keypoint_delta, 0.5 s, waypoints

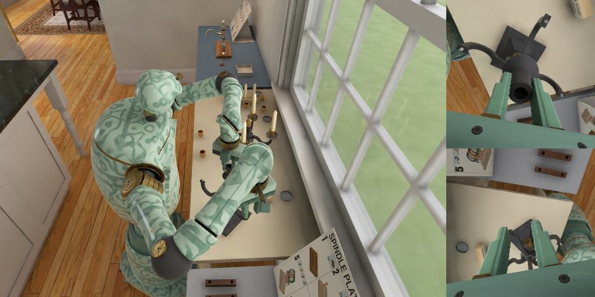R 81 685 480, 0 100 0, -91 0 -42, 28. L 25 763 721, 1 100 0, 90 0 -44, 25. Base. Camera 1023, 0 68 74, 100 0 0

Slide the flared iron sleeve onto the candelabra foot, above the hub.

R500500500 L485516469488501504506501495 B500500500
